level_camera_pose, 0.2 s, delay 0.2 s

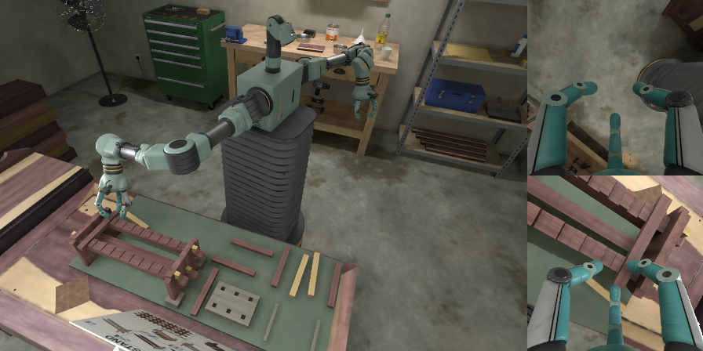R -507 804 683, -7 91 -42, -94 8 32, 42, tips 0 -29 147, 25 14 147, -25 15 147. L 486 696 1213, 19 97 -18, -63 -2 -77, 59, tips 0 37 146, 33 -19 147, -33 -19 147. Base. Camera 969, 2 67 74, 100 -3 0
R373701421493591458406508532042t500500500i500500500m500500500 L622674553519597482437498423059t500500500i500500500m500500500 B500500500

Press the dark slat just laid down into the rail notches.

R373701420493590458406508532041m502501499 L622674553519597482437498423060
